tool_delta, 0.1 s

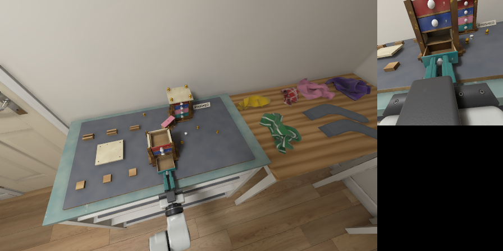R -91 641 212, -26 -1 97, 97 -1 26, 13. Base. Camera 680, 0 80 60, 100 0 0

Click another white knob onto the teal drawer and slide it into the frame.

R501499510500499500511 B500500500
